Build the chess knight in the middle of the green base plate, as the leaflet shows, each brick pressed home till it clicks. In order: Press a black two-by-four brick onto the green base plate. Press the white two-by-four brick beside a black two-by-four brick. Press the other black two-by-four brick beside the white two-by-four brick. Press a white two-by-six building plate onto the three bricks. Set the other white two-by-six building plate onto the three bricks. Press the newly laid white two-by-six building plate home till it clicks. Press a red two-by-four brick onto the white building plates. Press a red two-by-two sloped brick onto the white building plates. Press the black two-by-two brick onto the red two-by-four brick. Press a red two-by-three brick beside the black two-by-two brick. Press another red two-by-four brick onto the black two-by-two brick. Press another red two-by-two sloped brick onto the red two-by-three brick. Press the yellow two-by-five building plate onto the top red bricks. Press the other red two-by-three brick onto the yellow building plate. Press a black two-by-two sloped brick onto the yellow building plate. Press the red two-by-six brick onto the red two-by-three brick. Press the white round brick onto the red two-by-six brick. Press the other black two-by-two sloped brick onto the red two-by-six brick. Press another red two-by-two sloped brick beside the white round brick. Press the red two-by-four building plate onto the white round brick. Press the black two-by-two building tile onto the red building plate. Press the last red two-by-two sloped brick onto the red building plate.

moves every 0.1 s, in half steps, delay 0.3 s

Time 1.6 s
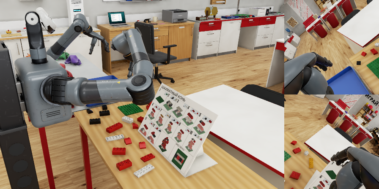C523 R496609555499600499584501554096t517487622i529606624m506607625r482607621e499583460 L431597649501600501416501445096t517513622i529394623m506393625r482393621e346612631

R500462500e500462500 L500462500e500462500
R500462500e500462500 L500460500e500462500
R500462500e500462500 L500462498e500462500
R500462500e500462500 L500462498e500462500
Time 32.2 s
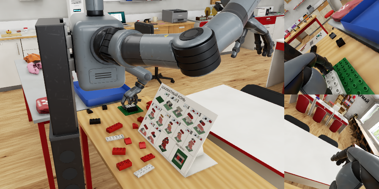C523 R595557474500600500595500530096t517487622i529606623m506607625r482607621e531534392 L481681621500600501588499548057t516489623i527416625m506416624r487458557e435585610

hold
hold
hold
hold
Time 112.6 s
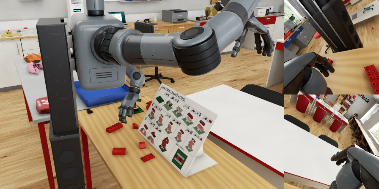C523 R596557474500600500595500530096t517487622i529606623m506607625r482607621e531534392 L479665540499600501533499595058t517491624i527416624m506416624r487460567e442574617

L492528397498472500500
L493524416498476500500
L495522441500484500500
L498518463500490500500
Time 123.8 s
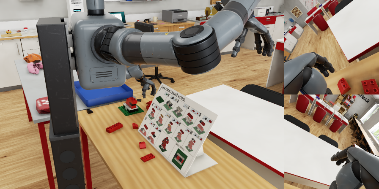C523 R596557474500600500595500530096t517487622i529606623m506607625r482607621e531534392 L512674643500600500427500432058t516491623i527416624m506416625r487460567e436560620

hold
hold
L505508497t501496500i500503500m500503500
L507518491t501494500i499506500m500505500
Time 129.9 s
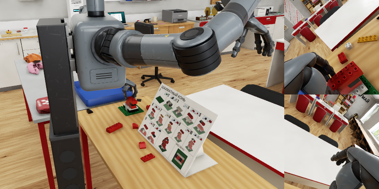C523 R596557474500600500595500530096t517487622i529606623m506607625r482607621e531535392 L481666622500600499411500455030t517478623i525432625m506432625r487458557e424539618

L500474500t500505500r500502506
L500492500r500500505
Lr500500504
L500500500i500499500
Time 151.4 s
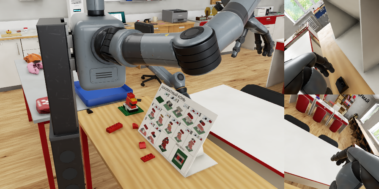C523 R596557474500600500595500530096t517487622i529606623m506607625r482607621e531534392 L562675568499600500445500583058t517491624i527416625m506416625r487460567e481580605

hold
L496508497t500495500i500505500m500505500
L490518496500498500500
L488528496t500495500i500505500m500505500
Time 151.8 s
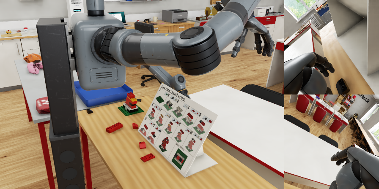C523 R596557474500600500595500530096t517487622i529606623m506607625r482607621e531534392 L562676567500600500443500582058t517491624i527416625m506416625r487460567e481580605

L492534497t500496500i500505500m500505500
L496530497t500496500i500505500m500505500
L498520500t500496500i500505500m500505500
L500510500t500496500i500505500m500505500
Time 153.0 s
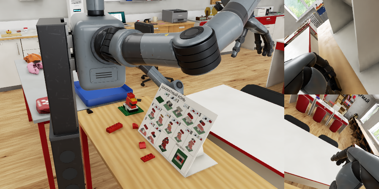C523 R596557474500600500595500530096t517487622i529606623m506607625r482607621e531534392 L560684566500600500442500582029t517478624i525433625m506432625r487460567e480586602

L498476502t503469489i499514495m500513494
L492466511500506498500t503468489i499517495m500516494r500500497
L484460524500514500500r500500497
L469454540500526500500r500500497
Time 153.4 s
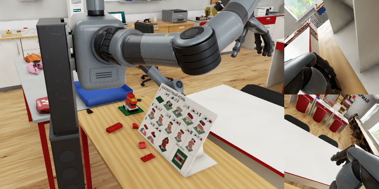C523 R596557474500600500595500530096t517487622i529606623m506607625r482607621e531534392 L560682567500600500442500582026t517476623i525434625m506433624r487460564e480584603

L455448554500540500500t504469489r500500497
L441442566500550500500
L430434570500558502500r500499497
L418432568500562502500
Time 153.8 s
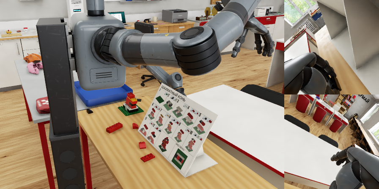C523 R596557474500600500595500530096t517487622i529606623m506607625r482607621e531534392 L554672574501600501459500591026t516476623i525434625m506434625r487460560e475577610

L411434563498564502500
L404438556498564502500m500516493r500499499
L397444551500566502500
L390454543500566502500
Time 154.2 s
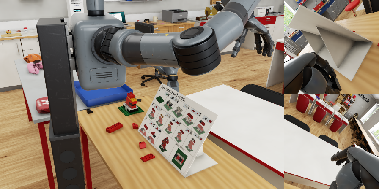C523 R596557474500600500595500530096t517487622i529606623m506607625r482607621e531534392 L537657589501600500502500600025t516476623i525434625m506434625r487459558e468565617

L384464540500566502500
L382480540499566504500
L384492542499564504500
L398502543500558502500
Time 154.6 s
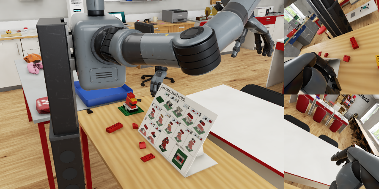C523 R596557474500600500595500530096t517487622i529606623m506607625r482607621e531534392 L514647599502600500548499588025t516476623i525434625m506434625r487458557e457553622

L415510541500550502500
L438518531500538502500
L460524520500526502500
L480524511502514502500
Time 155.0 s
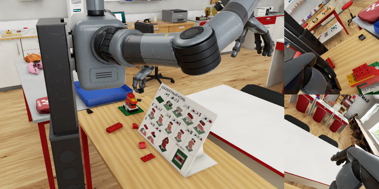C523 R596557474500600500595500530096t517487622i529606623m506607625r482607621e531534392 L492647608501600500580499559025t516476623i525434625m506434625r487458557e448546623

L493520505
L500512500
hold
hold
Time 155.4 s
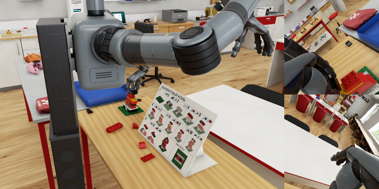C523 R596557474500600500595500530096t517487622i529606623m506607625r482607621e531534392 L486651610500600500587500549025t516476623i525434625m506434625r487458557e447547623

hold
L498508498
L496518497502498502500
L496522499
L498520502
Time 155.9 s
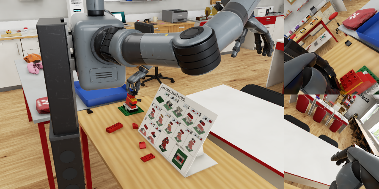C523 R596557474500600500595500530096t517487622i529606623m506607625r482607621e531534392 L487652610500600500587500549025t516476623i525434625m506434625r487458557e448548623

L498518502502500500500
L500514502
L500512500
L500510500t505469489i499517494r500499499
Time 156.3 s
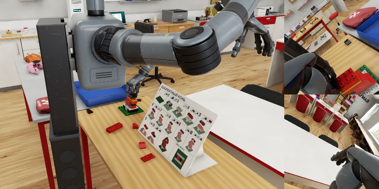C523 R596557474500600500595500530096t517487622i529606623m506607625r482607621e531534392 L486657610498600502587501550025t516476623i525434625m506434625r487458557e449551622

L500512500
L502514502
L502514502
L502514502
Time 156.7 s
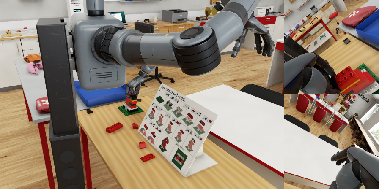C523 R596557474500600500595500530096t517487622i529606623m506607625r482607621e531534392 L486660610498600502587501550025t516476623i525434625m506434624r486457556e450552622

hold
hold
L500506502t504476493i499513496m500512495
L500500502t501492499i500504499m500504499
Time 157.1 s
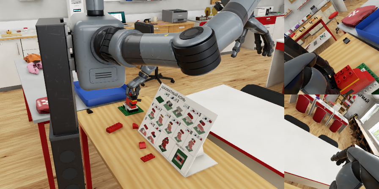C523 R595557474500600500595500530096t517487622i529606623m506607625r482607621e531534392 L486660610498600502587500550025t517476623i525434625m506434624r486457556e451553622

L500500502t500501500i500499500m500499500
L500498500t500501500i500499500m500499500
L500488500t500501500i500498500m500498500
L500474500t500501500i500498500m500498500
L498460498t500504500i501494500m500494500r500501502
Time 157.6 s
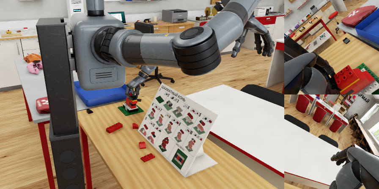C523 R596557474500600500595500530096t517487622i529606623m506607625r482607621e531534392 L486660611498600502587500550029t516478624i525433625m506432625r486457556e450553622

L495452491500504500500t500509500i501489500m500490500r500501505
L486456473498516500500t500512500i501486500m500486500r500501505
L475464452498530500500m500490500r500501505
L463480425498544502500t500504500r500501505e500482498
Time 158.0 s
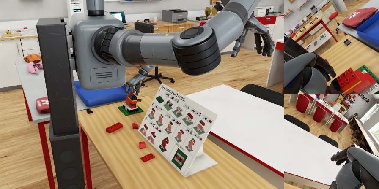C523 R596557474500600500595500530096t517487622i529606623m506607625r482607621e531534392 L486654610499600502587500550036t516481624i526428625m506428625r487458557e447548623

L456496406498554502500r500501505
L451518397498560500500
L448538395498564500500
L447554399498566502500
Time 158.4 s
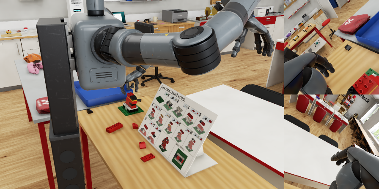C523 R596557474500600500595500530096t517487622i529606623m506607625r482607621e531534392 L479648598499600501597501526058t516491624i527416625m506416625r487459564e447544623

L450562405500566500500
L451566411500562500500
L456564418498558500500
L460558431498552500500
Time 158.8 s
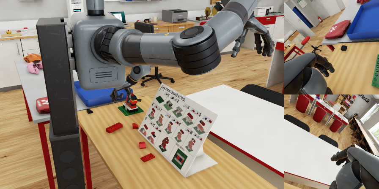C523 R596557474500600500595500530096t517487622i529606623m506607625r482607621e531534392 L469657576499600501597501477058t516491624i527416625m506416625r487460566e457560621

L468548446500542500500
L477536464500528500500
L487528478500516500500
L493516491500508500500
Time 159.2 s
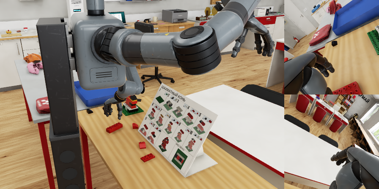C523 R596557474500600500595500530096t517487622i529606623m506607625r482607621e531534392 L460671559500600500580500439058t516490624i527416625m506416625r487460566e468580611

hold
hold
hold
L503508505t500495500i500504500m500505500
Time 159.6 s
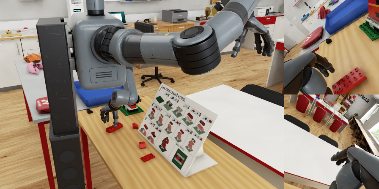C523 R596557474500600500595500530096t517487622i529606623m506607625r482607621e531534392 L457676555500600501572500431058t516490624i527416625m506416625r487460566e470584607

L509518507498498500500
L509528509i500504500m500505500
L509532507500498500500t500496500i500505500m500505500
L505528505t500496500i500505500m500506500
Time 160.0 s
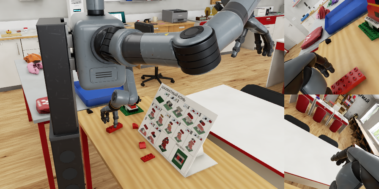C523 R596557474500600500595500530096t517487622i529606623m506607625r482607621e531534392 L458677556500600500572500431052t516487624i527419625m506420625r487460566e470584608

L502520502t500496500i499505500m500505500
L500510500t500496500i499506500m500506500
Lt500496500i499506500m500506500
Lt500496500i499506500m500506500
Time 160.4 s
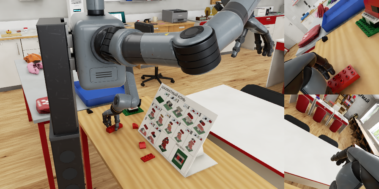C523 R596557474500600500595500530096t517487622i529606623m506607625r482607621e531534392 L459683557500600500573500432041t516483624i526424625m506426625r487460566e469586606

Lt500495500i499506500m500506500
Lt500495500i499506500m500506500
Lt500499500i499507500m500501500
Lt501488497i500506498m500505497r500500499
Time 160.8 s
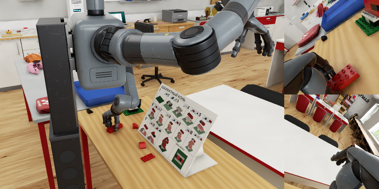C523 R596557474500600500595500530096t517487622i529606623m506607625r482607621e531534392 L459684557500600500573500432030t516479624i525432625m506433625r487460566e469587606

L500498500t502476493i499510496m500510495r500500497
L500488500t504466488i499514494m500515493
L502474502500498500500t504468489i499515495r500500497
L506460515500490500500i499516495m500516494r500500497
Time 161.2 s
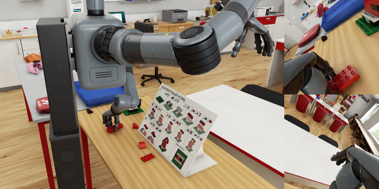C523 R596557474500600500595500530096t517487622i529606623m506607625r482607621e531534392 L459684557500600500573500432027t516477624i525434625m506435624r487460565e469586606

L511450530500478500500
L518438549500464500500r500500497
L526428569500450500500
L533422584500440500500r500499497
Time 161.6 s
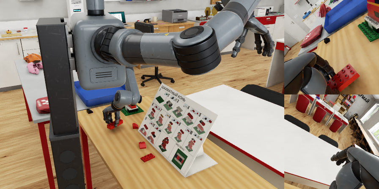C523 R596557474500600500595500530096t517487622i529606623m506607625r482607621e531534392 L461675560500600500578500438025t516476623i525434625m506434625r487460561e468580611

L536418591500436502500
L543420600500434502500
L544430604500436500500r500499498
L547444611500436500500
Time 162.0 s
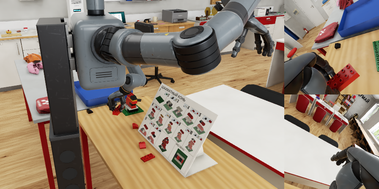C523 R596557474500600500595500530096t517487622i529606623m506607625r482607621e531534392 L467658577500600500597500475025t516476623i525434625m506434625r487459558e454557622

L549462615500438500500
L546484608500446500500
L536502593500454500500
L526518569502466500500
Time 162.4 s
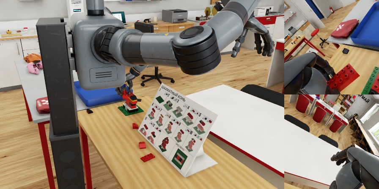C523 R596557474500600500595500530096t517487622i529606623m506607625r482607621e531534392 L477646600500600500597500523025t516476623i525434625m506434625r486458556e443541622

L515526543502478498500
L507524519502490498500
L501520504
hold
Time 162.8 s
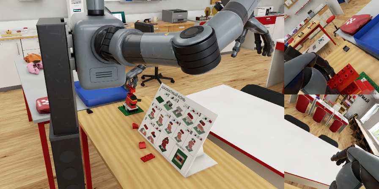C523 R596557474500600500595500530096t517487622i529606623m506607625r482607621e531534392 L483649616500600500588500548025t516476623i525434625m506434625r486458556e444543622

hold
hold
L498500502498504500500
L496502501496508497500
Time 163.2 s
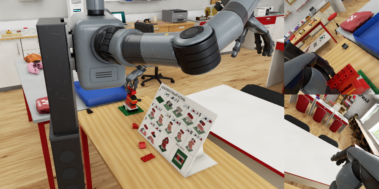C523 R596557474500600500595500530096t517487622i529606623m506607625r482607621e531534392 L483651616500600500587500549025t516476623i525434625m506434625r486458556e445545623

L496504501
L500506500
L500506500
Re500502500 L500508500e508500499
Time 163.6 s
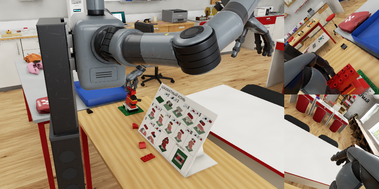C523 R596557474500600500595500530096t517487622i529606623m506607625r482607621e531534392 L482652617501600499589500546025t516476623i525434625m506434625r486458556e445545623

L500508500
L500508500
L500512500
L500516500
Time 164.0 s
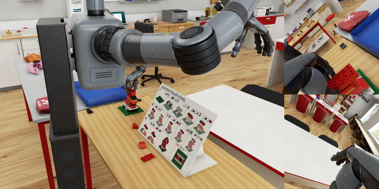C523 R596557474500600500595500530096t517487622i529606623m506607625r482607621e531534392 L483653617501600499589500546025t516476623i525434625m506434625r486458556e446545623

L500518500
L500522500
L502524500
L502524502
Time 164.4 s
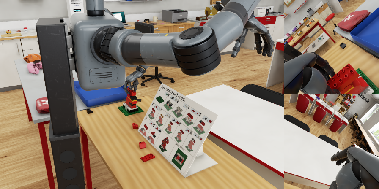C523 R595557474500600500595500530096t517487622i529606623m506607625r482607621e531534392 L483654617501600499589499546025t516476623i525434624m506435624r486458556e447546623

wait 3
L500510500
L498496500
L498492500
L500488500
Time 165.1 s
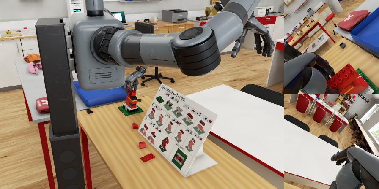C523 R595557473500600500595500530096t517487622i529606623m506607625r482607621e531534392 L483654616501600499589499546025t516476623i525434624m506435624r486458556e447546623

hold
hold
hold
hold
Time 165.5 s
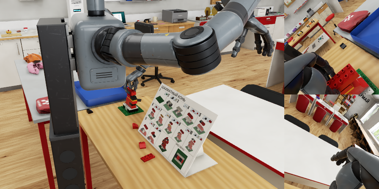C523 R596557475500600500595500530096t517487622i529606623m506607625r482607621e531534392 L483653617501600499589500545026t516476623i525434625m506435625r486458556e446545623

hold
hold
hold
L498500498500500502500
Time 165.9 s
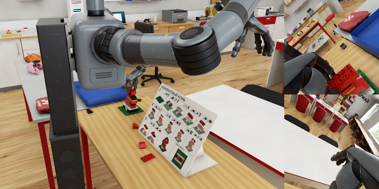C523 R596557474500600500595500530096t517487622i529606623m506607625r482607621e531534392 L483652617501600499589500546026t516476623i525434625m506435625r486458556e446545623

L498504500
L500508500
L500510500
L500510500
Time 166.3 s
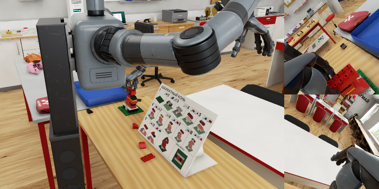C523 R596557474500600500595500530096t517487622i529606623m506607625r482607621e531534392 L482652616501600499589500546026t516476623i525434625m506435625r486458556e446545623

L500512500
L500514500
L502518500
L502520502
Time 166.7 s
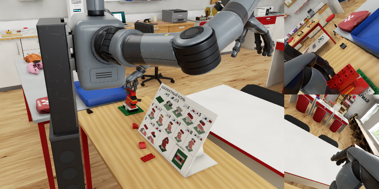C523 R596557474500600500595500530096t517487622i529606623m506607625r482607621e531534392 L482654616500600498589501546025t516476623i525434625m506435625r486458556e447546623

hold
hold
hold
L502518500
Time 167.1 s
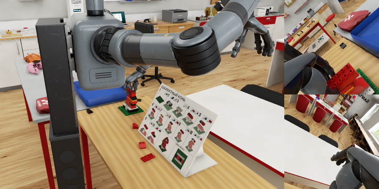C523 R595557474500600500595500530096t517487622i529606623m506607625r482607621e531534392 L482655616500600499589500546025t516476623i525434624m506435624r486458556e447547623

L502520502
hold
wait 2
L500510500t502484496i499508498m500508497
L500502500t500501500i500501500m500501500
